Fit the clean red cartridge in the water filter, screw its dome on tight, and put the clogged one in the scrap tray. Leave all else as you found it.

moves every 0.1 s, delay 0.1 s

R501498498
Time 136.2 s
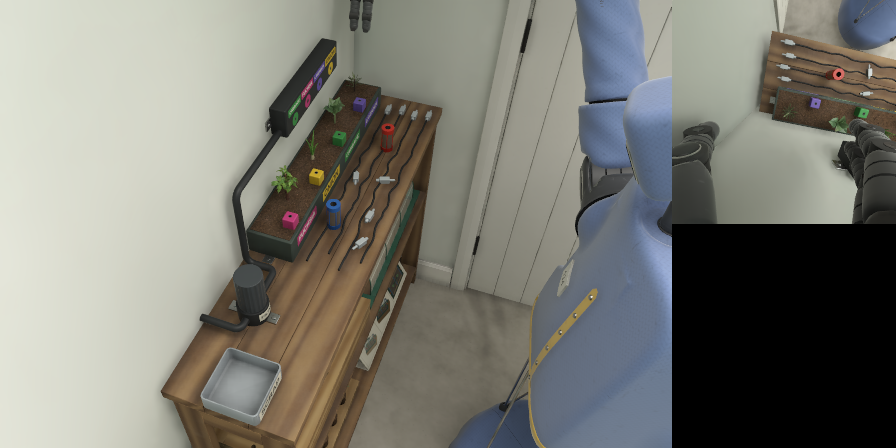C548 R520692611499600500478500402152t500408677i515590678m485590678e620603555

B500503500
B501509500
B502518500
R500497497 B502528500
B503536500
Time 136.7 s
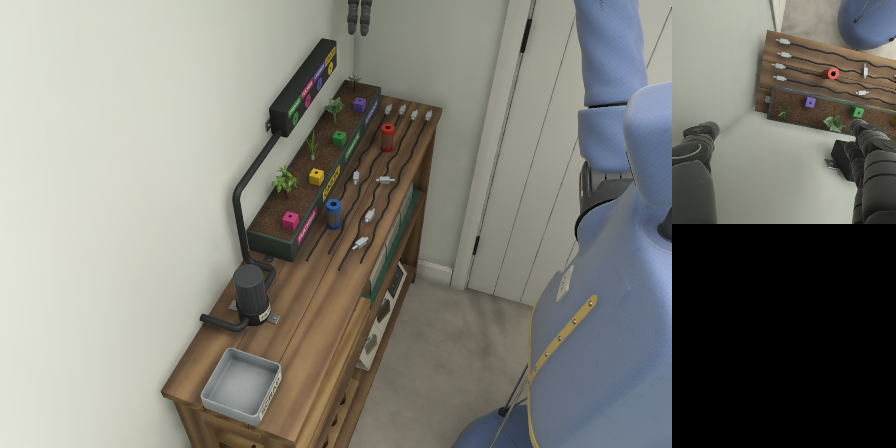C548 R518692606499600500478500402152t500408677i515590678m485590678e618603551

B504544500
B505551499
B505556499
B505561500
B505565500
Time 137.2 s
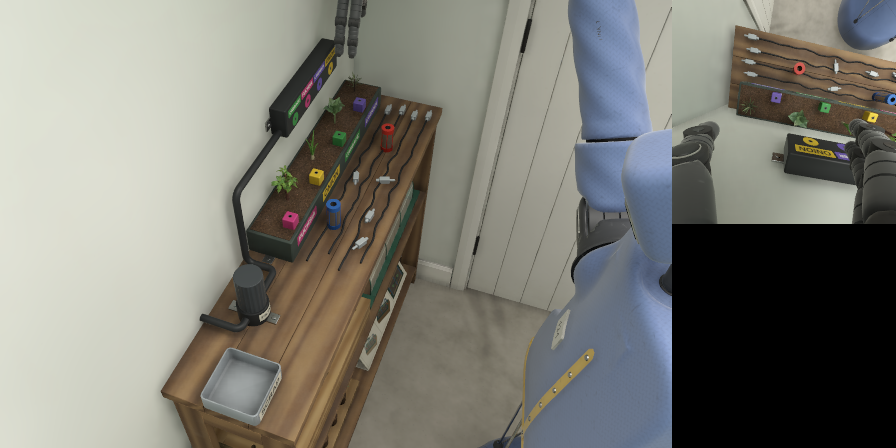C548 R509692577499600500478500402152t500408677i515590678m485590678e609603520

B506567500
B506567500
B506567500
B506566500
B506562500
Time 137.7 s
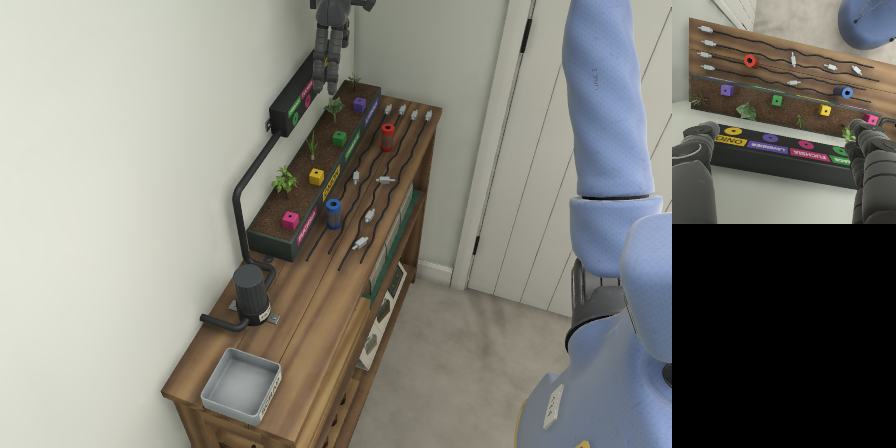C548 R498692541499600500478500402152t500408677i515590678m485590678e598603485

B505558500
B504553500
B504546500
B504538500
B503530500
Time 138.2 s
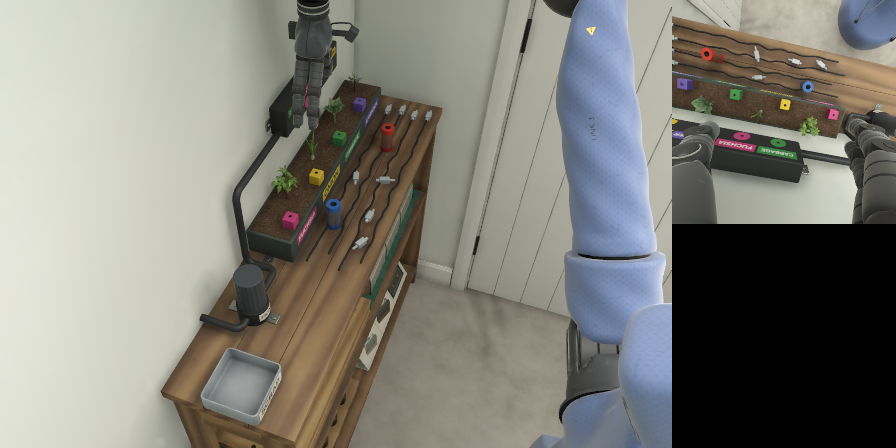C548 R491692517499600500478500402152t500408677i515590678m485590678e591603463

B502522500
B501513500
hold
hold
hold
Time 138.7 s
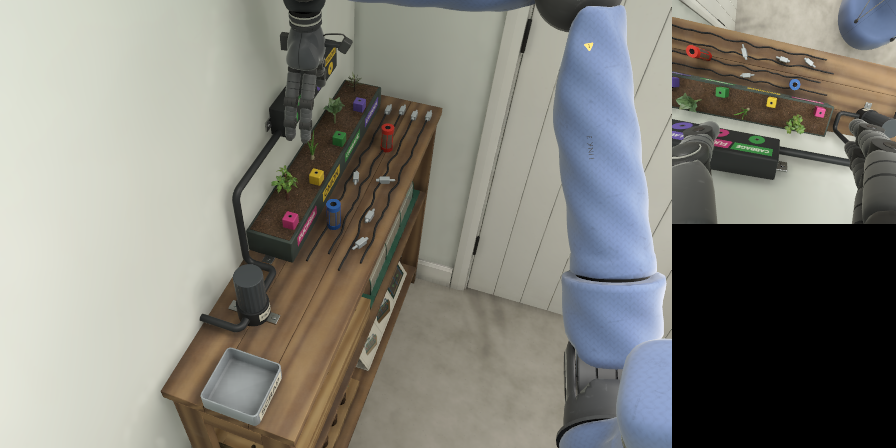C548 R488692509499600500478500402152t500408677i515590678m485590678e587603453

hold
hold
hold
hold
hold
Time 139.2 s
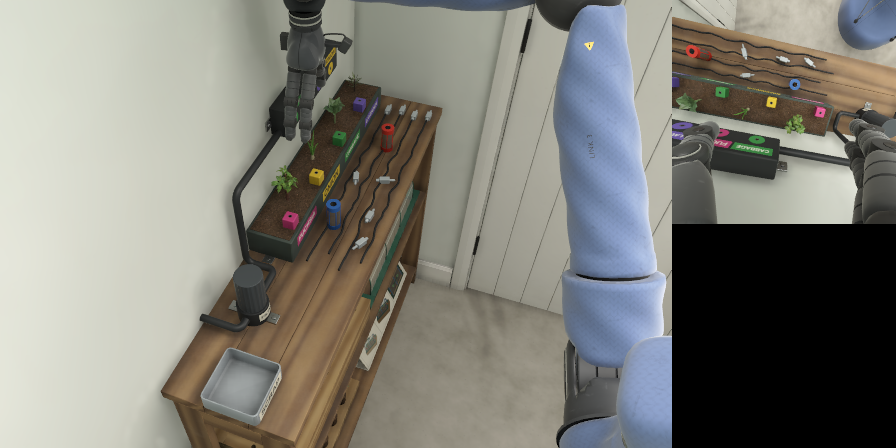C548 R488692509499600500478500402152t500408677i515590678m485590678e587603453

R500502491500506500500t500506500i500494500m500494500
R498505482500513500500t500512500i500488500m500488500
R497509473500515500500t500511500i500489500m500489500e504501502
R495512467500515500500t500509499i500490499m500490499e504500500
R494513463500515500500t500507499i500490499m500490499e504505507
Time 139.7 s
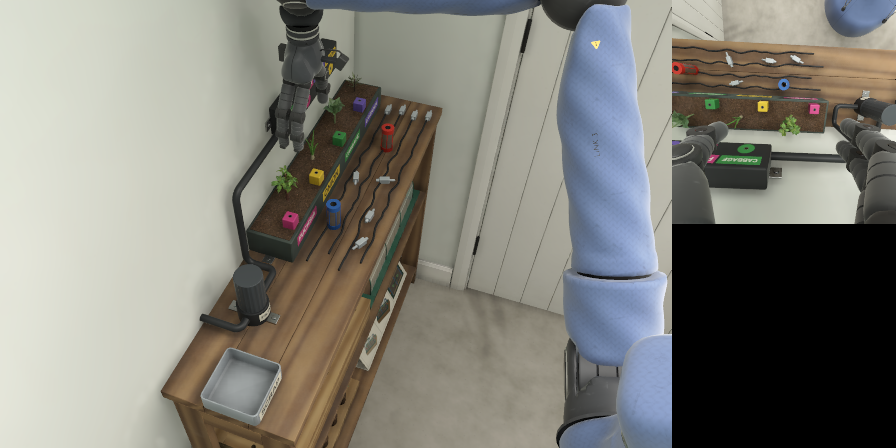C548 R486696499500600500458500409132t500421677i515576678m485576678e590603454

R494514464500515500500t500506500i500489500m500489500
R494514465500515500500t500506500i500488500m500488500
R493514465499515501500t500507500i500488500m500488500
R492514464499515501500t500508500i500488500m500488500
R492514465500515500500t500508500i500488500m500488500
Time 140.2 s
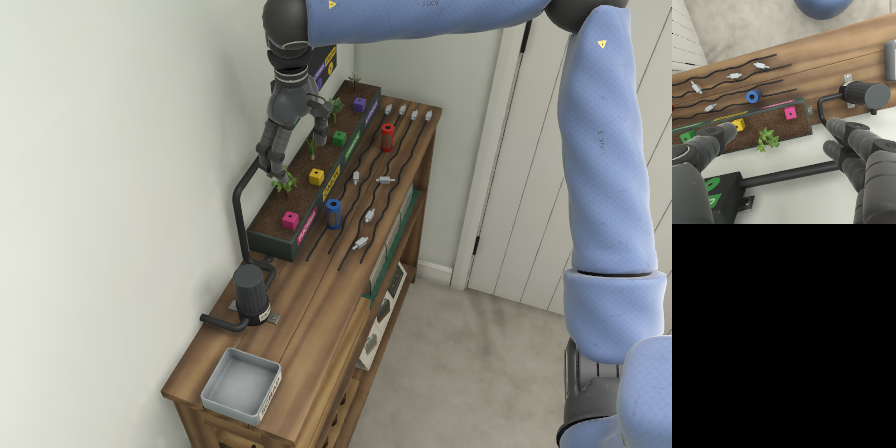C548 R481705480500600501433500426103t500432677i515558678m485558678e592607459

R490514465500515500500t500509500i500495500m500495500
R489514465499515500500t500509500i500495500m500495500
R489514465499515501500t500509500i500496500m500496500
R487514466499515501500t500509500
R486514467499515500500t500507500i500492500m500492500
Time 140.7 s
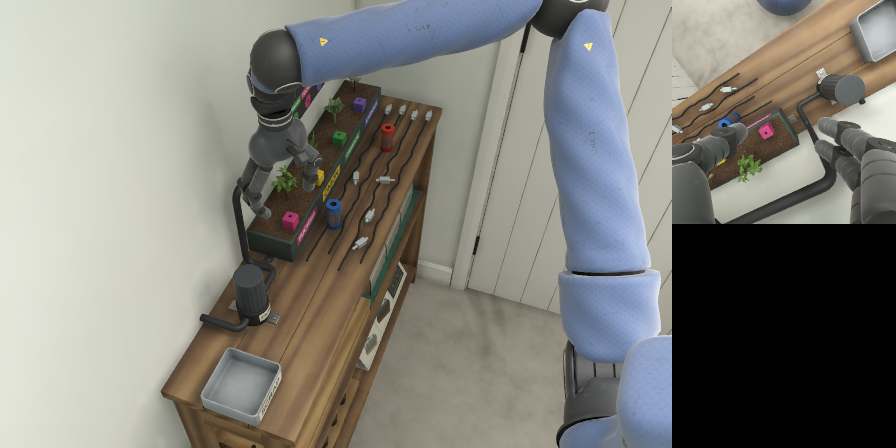C548 R475714461500600501415500448081t500446677i515549678m485549678e585611461

R485514467499515500500t500502500i500499500m500499500
R483514467500515501500t500509499i500494499m500494499
R483514469500515501500t500501500i500503500m500503500
R484515470499515500500e475516507
R485516472499515501500e476518508
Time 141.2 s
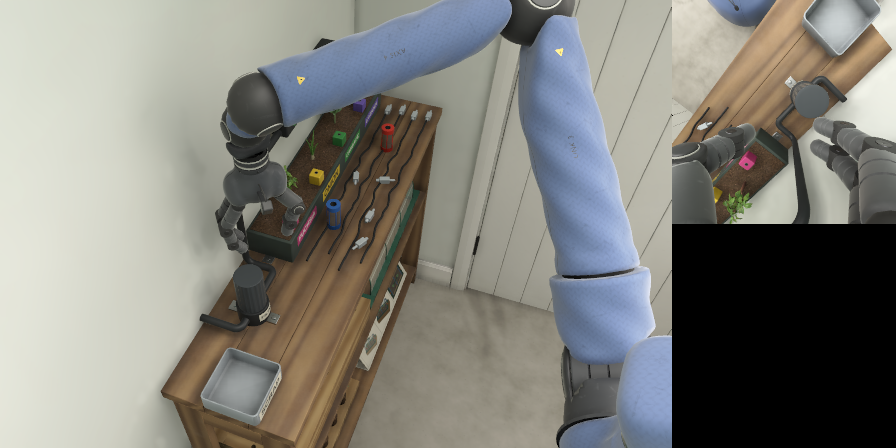C548 R466722445500600501404501472071t500452676i515546678m485546678e575613461

R487516478500515501500e480514505
R491513483500515501500
R495513488500515501500
R498512493499514500500
R500507497499508500500
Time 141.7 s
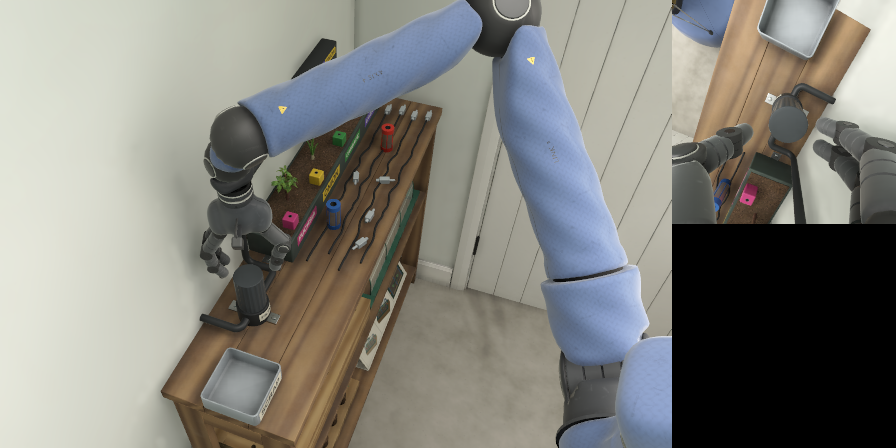C548 R460731436500600501400500501075t500450677i515548678m485548678e565619462

hold
R501498498
hold
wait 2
R501498499
R501497498
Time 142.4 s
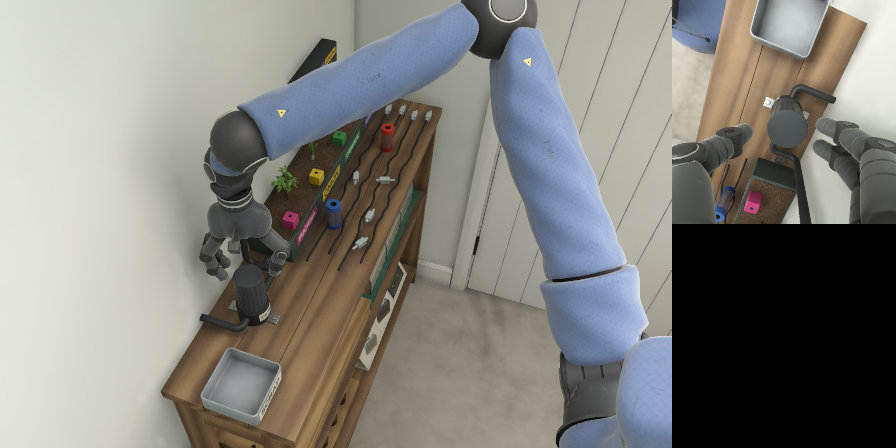C548 R460732436500600500400500506075t500450677i515548678m485548678e564620463

hold
hold
hold
R500503500500501500500t500505500i500495500m500495500
R499508501
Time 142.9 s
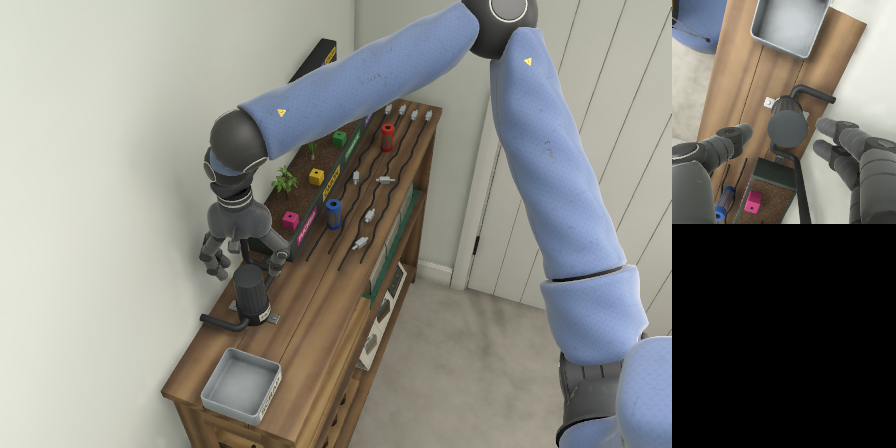C548 R460732436500600500400500506074t500451677i515548678m485548678e564621463

R498512501t500505500i500495500m500495500
R499513500t500501500i500499500m500499500
R500513499t500511498i500492499m500492499
R500512499t500503500i500497500m500497500
R501511499t500505500i500495500m500495500
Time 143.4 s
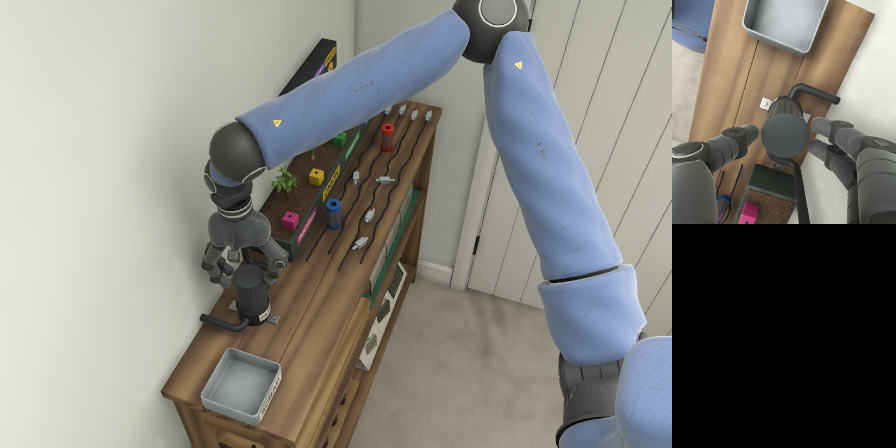C548 R459740436500600500400500506056t500461676i515540678m485540678e561624465

R501509499t500499501i500496501m500496501
R501504499i500495500m500495500
Ri500495500m500495500
Rt500510498i500493499m500493499
Rt500526492i500482495m500483495
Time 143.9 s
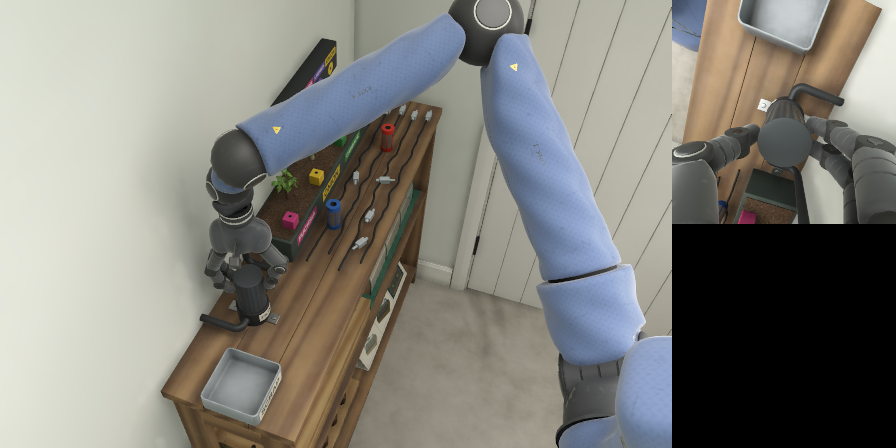C548 R459743436500600500400500506051t500462677i515536678m485535678e560625466

Rt500537486i500472491m500472491
Rt500536485i500471490m500472490
Rt500536487i500471491m500471491
Rt500534487i500472491m500473491
Rt500533488m500474492
Rt500532489i500473492
Ri500474492
R500497499t500531489m500475492
hold
Rm500475493
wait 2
R501497499501494500500
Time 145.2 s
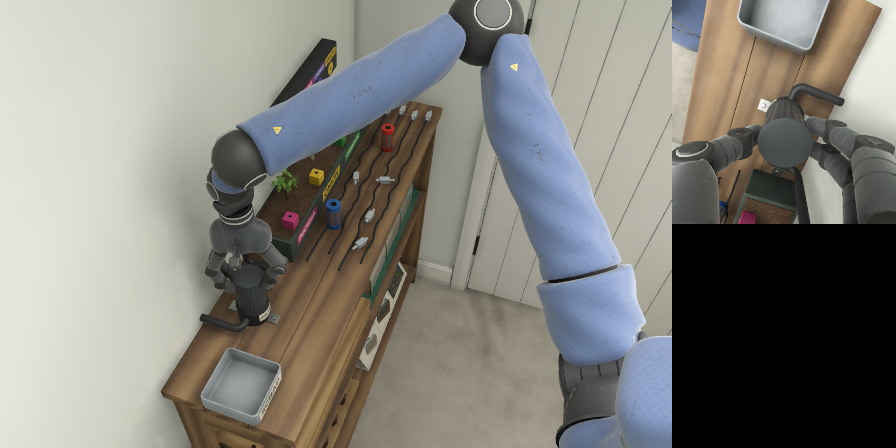C548 R459743436500600500400500507047t500464676i515535678m485534678e561625466

R501497499500487500500
R500498499500478500500
R500497499500469500500
R500497499500461500500
R500497499500456500500e498494494
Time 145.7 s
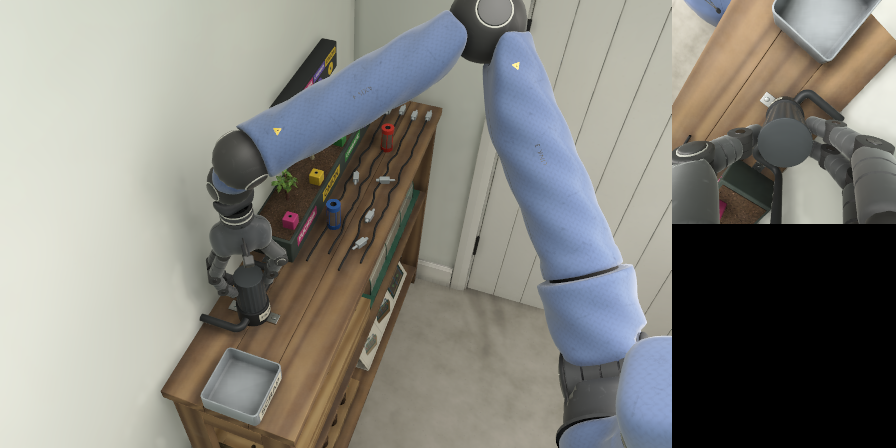C548 R459743436500600500405500468047t500464676i515535678m485534678e561623464

R500497499500453500500
R500497499500451500500t500530490i500475493m500476493
R500497499500451500500
R500497499500451499500
R501497499500451499500
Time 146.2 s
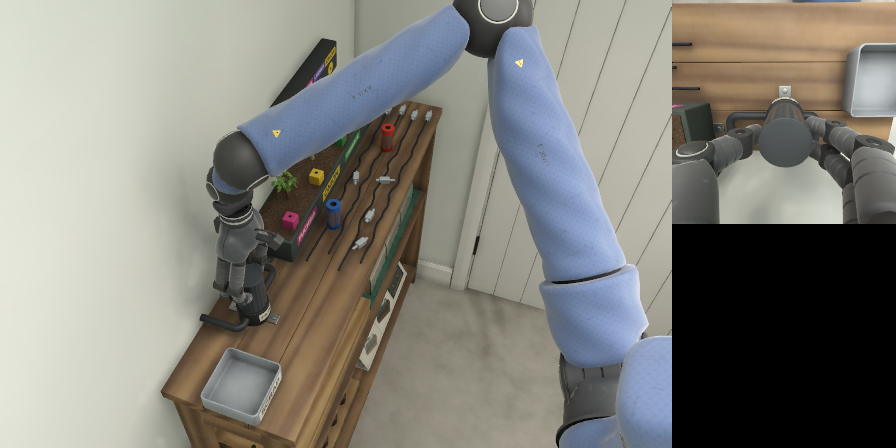C548 R458743437500600500467500406047t500464676i515535678m485534678e561617459

R501497499499451500500
R501497499499451500500
R501497499500451500500
R501497499500451500500
R501497499500452500500t500529491i500475493m500476493
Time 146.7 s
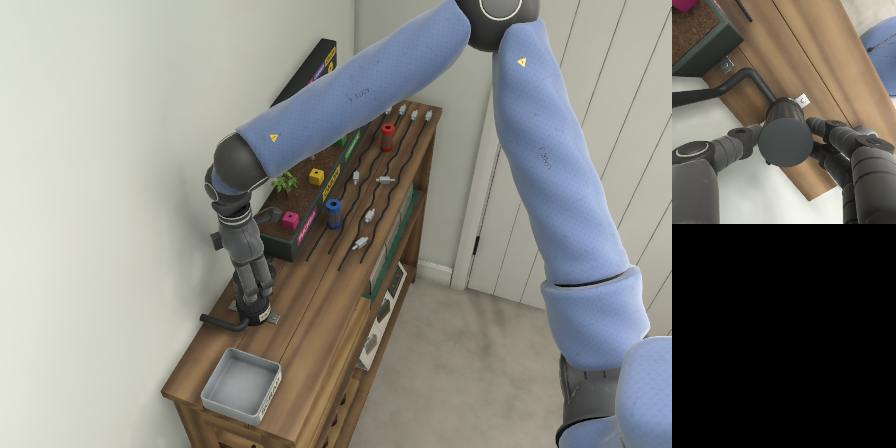C548 R458743436500600500565500424047t500465676i515535678m485534678e560608449

R501497499499453500500e498497495
R501497499499453500500e498502501
R501498499500453500500t500528491i500476493m500477493e498503502
R501498499500454500500t500527491i500477493m500478493e497503501
R501498499500454499500e497503501
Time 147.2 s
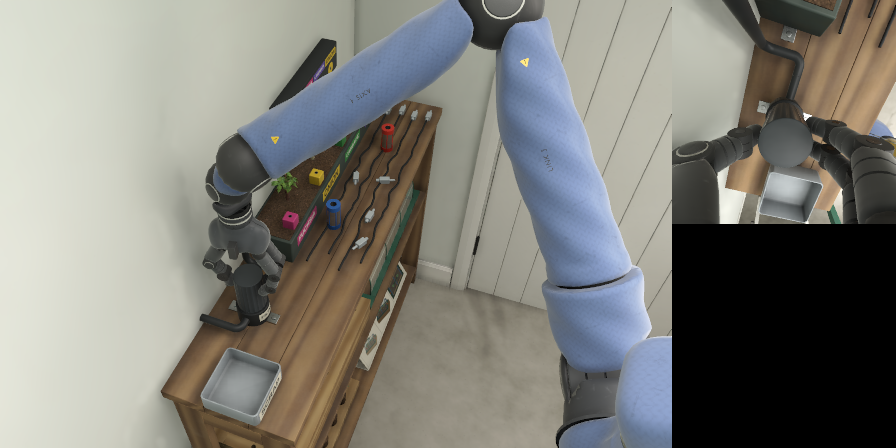C548 R458743436499600500600501495047t500464676i515535678m485534678e560607448

R501498499500453499500e497502501
R502498499500453499500e497502501
R502498500500454499500e497502501
R501498500500454499500e497501501
R501498500500453500500e497501500
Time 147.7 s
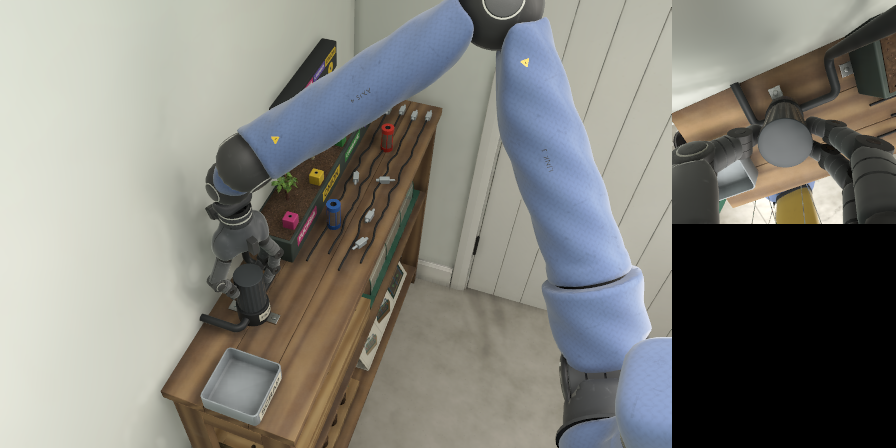C548 R458743436500600500560500580047t500464676i515534678m485534678e560607448

R501498500500454500500t500516496i500487497m500487497e498507507
R501498499500457499500t500502500i500499500m500499500e498519520
R501498500500467499500t500499500i500501500m500501500e498523524
R501498499500483500500t500498500i500502500m500502500
Rt500498500i500504500m500504500
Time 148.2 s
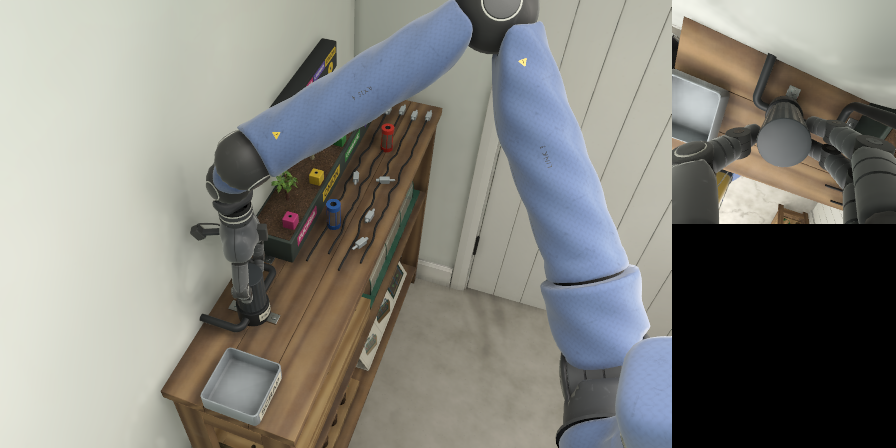C548 R458742436500600499499501600052t500461676i515536678m485535678e561613455

R501498498t500498500i500504500m500504500
Rt500498500
Ri500502500m500503500
Rt500499500i500502500
R501499499
Rt500499500
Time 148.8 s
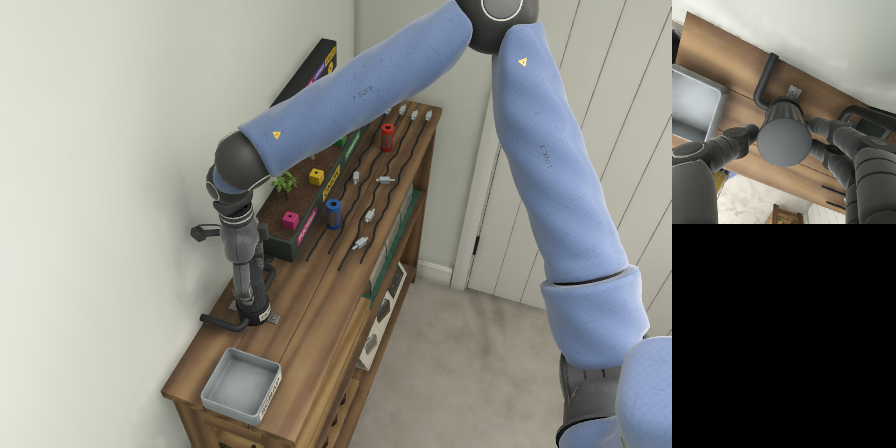C548 R458743436500600500498500600059t500458676i515541678m485540678e561613455

hold
hold
R500499498501518500500e497515513
R500499498501536500500
R500499500500543500500
R500498499500545500500e497514512
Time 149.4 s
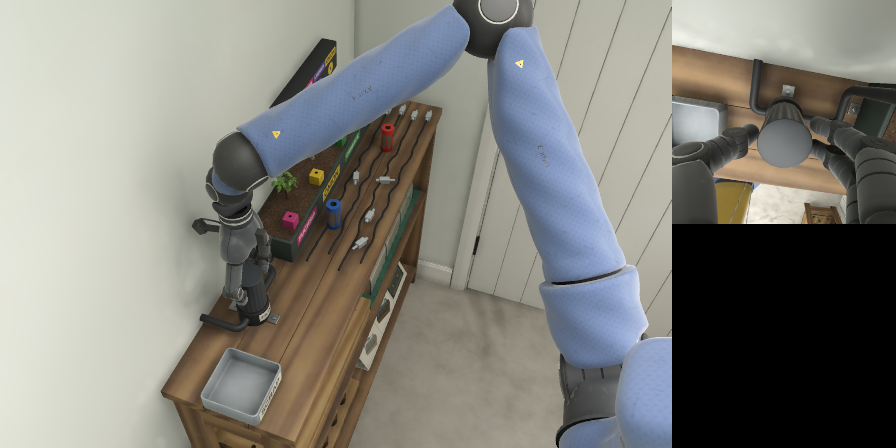C548 R458743436500600500540500591060t500458676i515541678m485540678e561618460

R501498498501547500500
R501499499501547500500
R500498499501547500500e497514511
R500498499500547500500
R500499500500547500500
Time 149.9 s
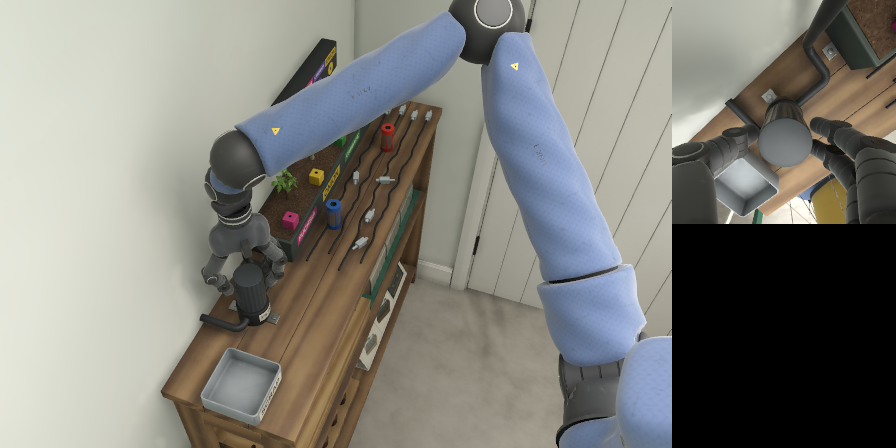C548 R458742436500600500597500525060t500458676i515541678m485540678e560624465

R501499499501547500500
R501498499501547500500e498513509
R501498499501547500500
R501498500501547500500
R500498499501547500500e498512508
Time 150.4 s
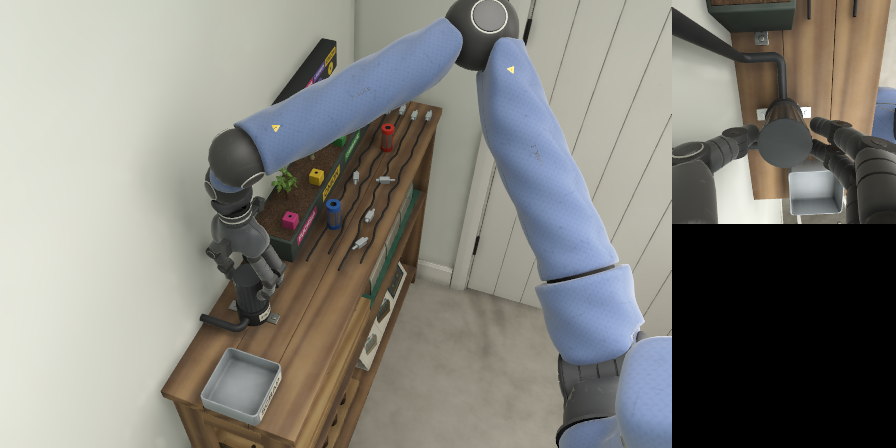C548 R458742437500600500579500439060t500458676i515541678m485540678e560629469

R501498499500547500500
R501499499500547500500
R501499499501547500500
R501499499501547500500e498511507
R501498498501547501500
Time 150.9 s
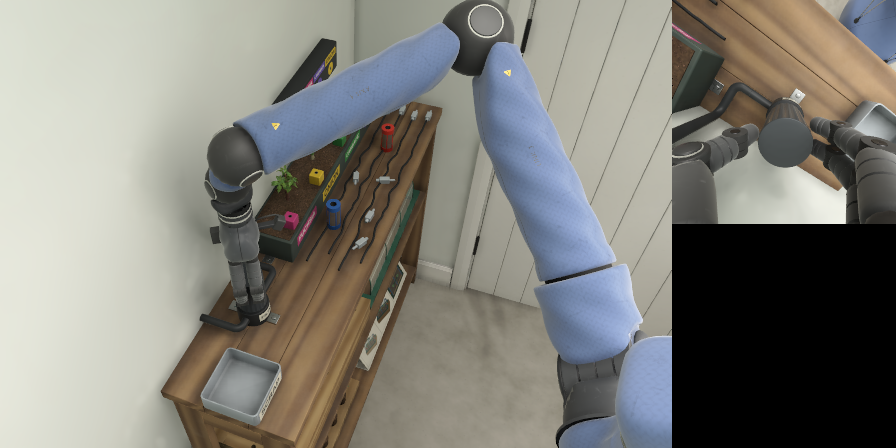C548 R458742437500600500501500400060t500458676i515541678m485540678e559634472

R501498499501547500500
R502498499500547500500e498512507
R501499498500547500500
R502499499500546500500
R501498498501544500500e498509505
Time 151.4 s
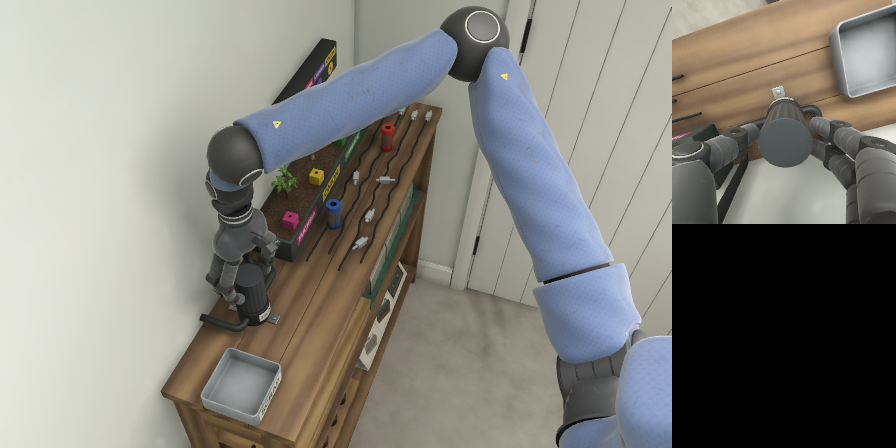C548 R459742437500600500422500437060t500458676i515541678m485540678e559638475

R501498498501543500500t500502500i500497500m500498500e499504502
R501499499500543500500t500505500i500495500m500495500e501495497
R501498498500541501500i500495500
R501498498501527501500t500504500i500495500m500495500
R501498499500510500500t500503500i500497500m500497500
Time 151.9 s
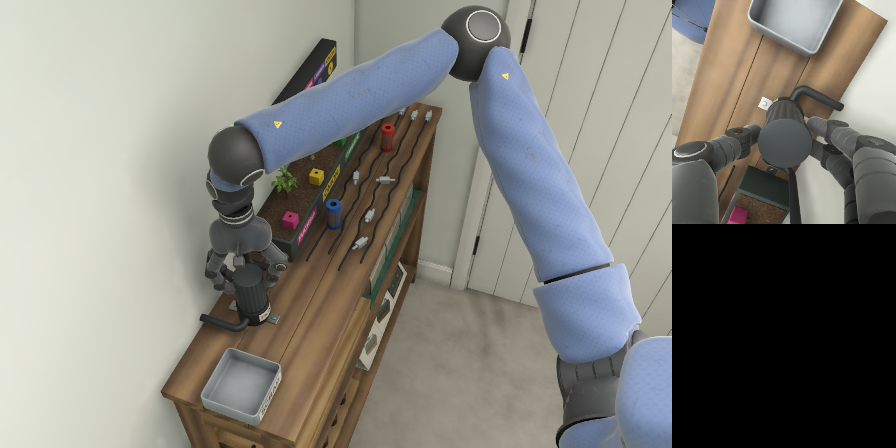C548 R459742436500600500400500505052t500462676i515536678m485537678e559638474

Rt500518496i500486497m500486497
R500499499500499500500t500532489i500476493m500475493
R500499499500486500500t500537485i500471490m500471490
R500499499500468500500t500533487i500475492m500475492
R500499499500458500500t500532489e500496498
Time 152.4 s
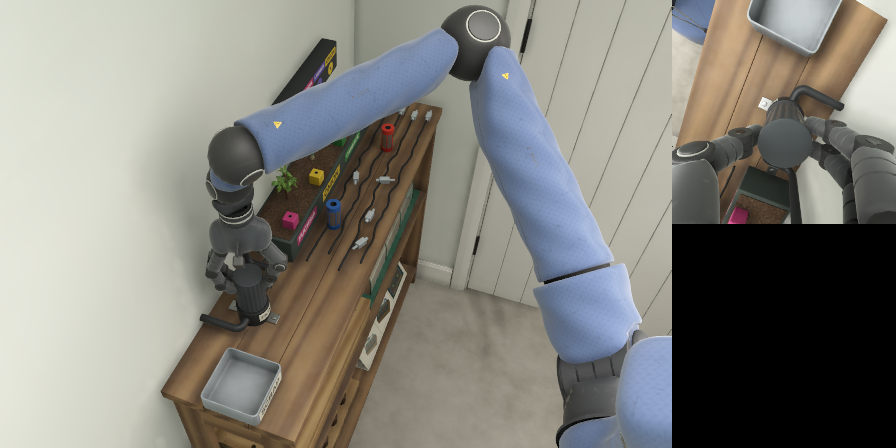C548 R459743436500600500400500491047t500465676i515534678m485534678e559637474

R500499500500454500500t500530489i500476493m500476493
R500499500500453500500t500529490i500477494m500477494
R500499499500452500500t500528490i500478494m500478494e500496497
R500499499500452500500t500527491m500479494
R500499499500453500500i500479494
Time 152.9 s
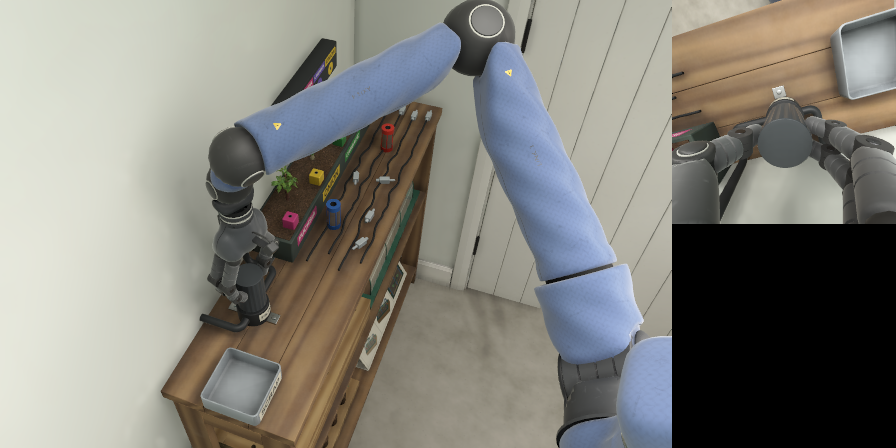C548 R459742437500600500444500417047t500464676i515534678m485534678e560633472

R500499499500453500500
R500499499500453500500e499495496
R500499499500453500500
R500499499499453499500
R500499498499453499500e499493494
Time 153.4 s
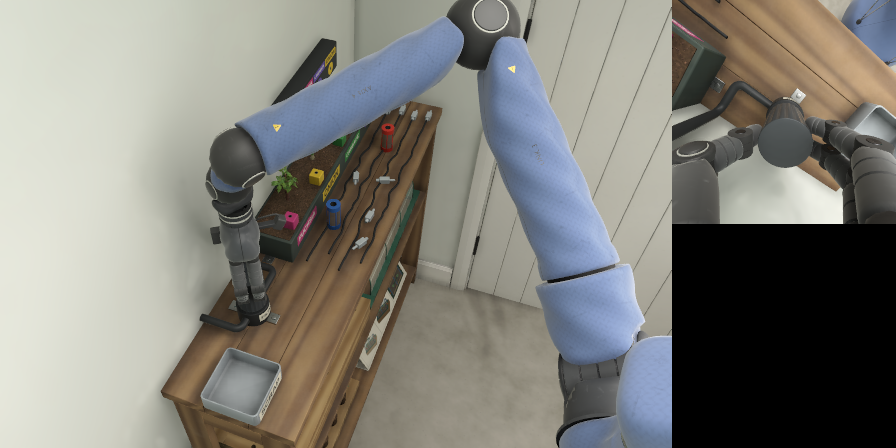C548 R458742437500600500530500405047t500465676i515534678m485534678e560628468

R500499498500453500500
R501499498500453500500
R501499498499453500500e499494495
R501499498499452500500
R501499498499453500500
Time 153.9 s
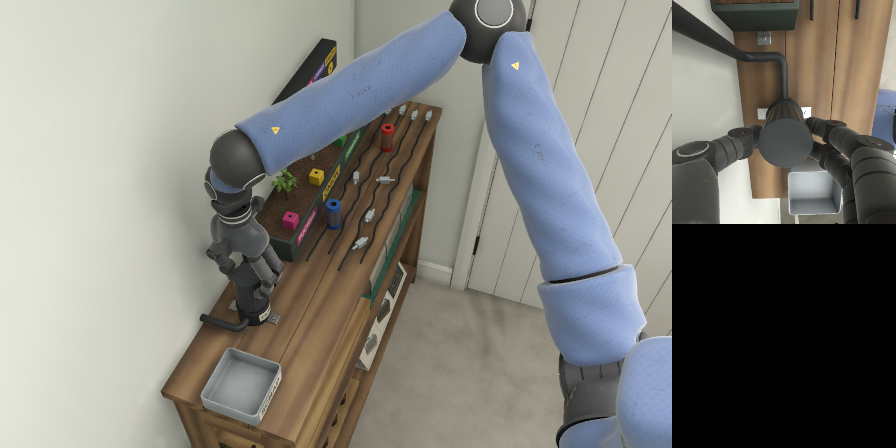C548 R458742436500600500594500465047t500465676i515534678m485534678e560623464

R501499498500453499500e498492492
R501499498500451499500
R502499498500450499500
R502499499500451500500
R502499499500451499500e498492491
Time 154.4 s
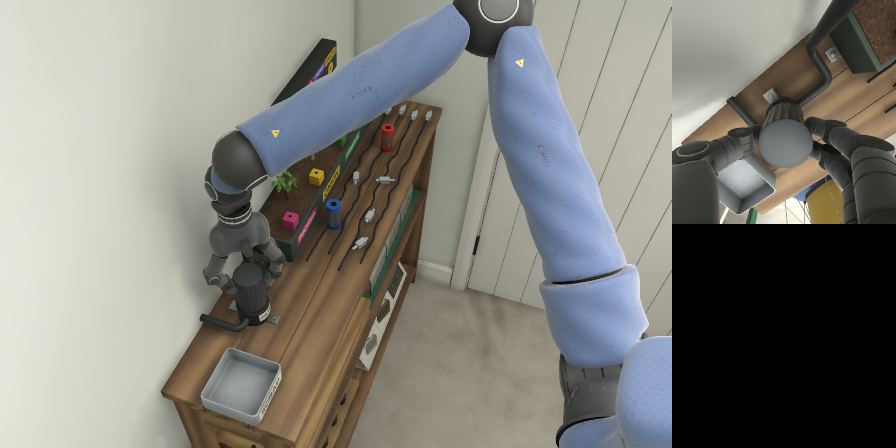C548 R458742436499600500584500554047t500465676i515534678m485534678e560616458

R502499499500451499500
R502499499500452499500t500519495i500485497m500485497e498494492
R502499499500455500500t500506499i500495499m500495499e498509509
R502499499500461500500t500499500i500501500m500501500e498523523
R502499500500478499500t500498500i500502500m500502500e497519517
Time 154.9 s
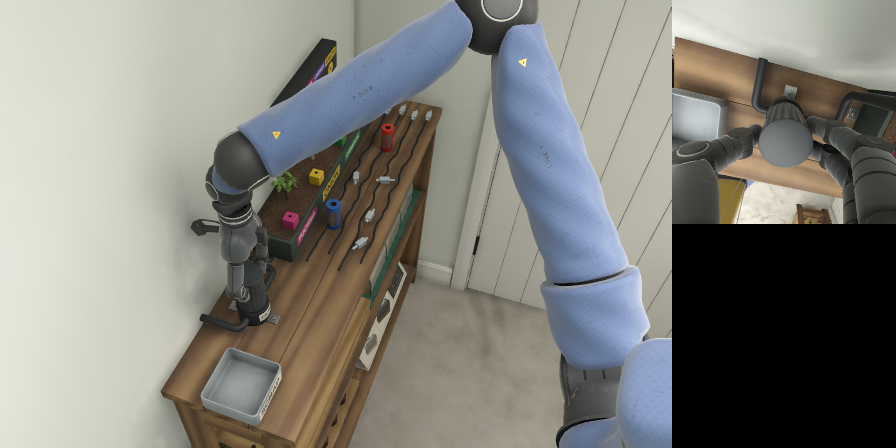C548 R458742436499600500504500600050t500463676i515536678m485535678e561616459

R501499499500493499500t500497500i500503500m500503500
Rt500497500i500504500m500505500
R501498499t500496500i500504500
R501499499500501500500t500497500
R501499499500513500500t500499500e498517514
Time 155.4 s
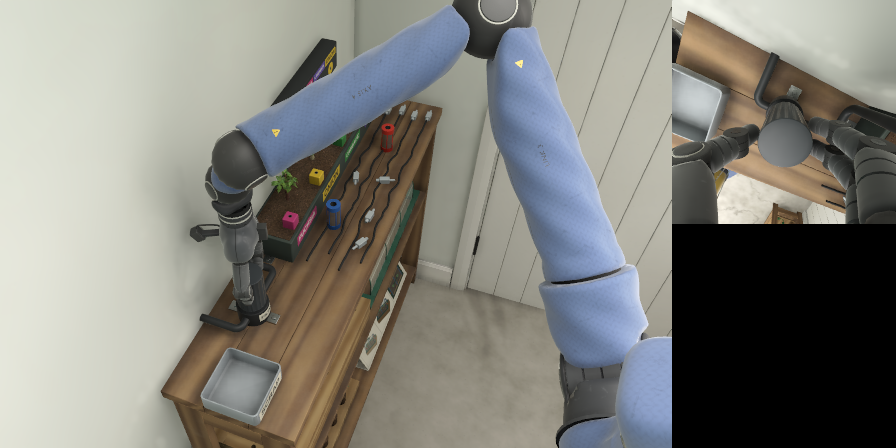C548 R458742436500600500497500600059t500458676i515540678m485540678e561618460

R500498499501530500500
R500499500501541500500
R500498498501545501500
R500498498501546501500
R500498499500547500500
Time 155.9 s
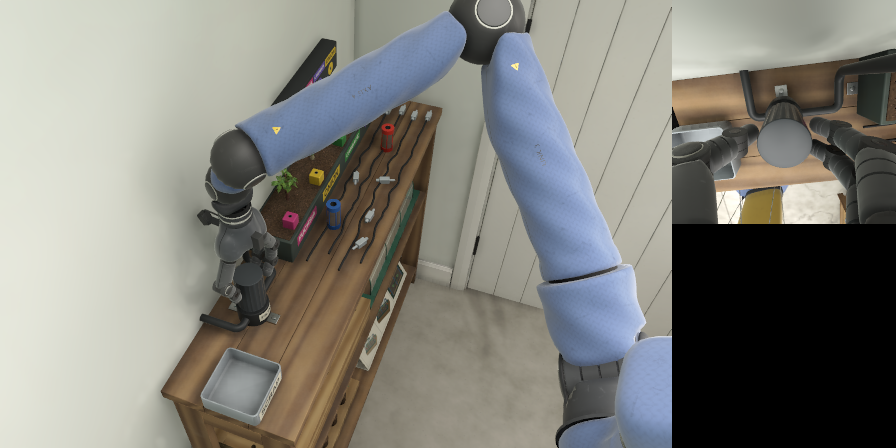C548 R458742436500600500559500581060t500458676i515540678m485540678e560624464

R500499499500547500500e497513510
R500498499501547500500
R501498500501547500500e497513508
R501498499501547500500
R501499499500547500500
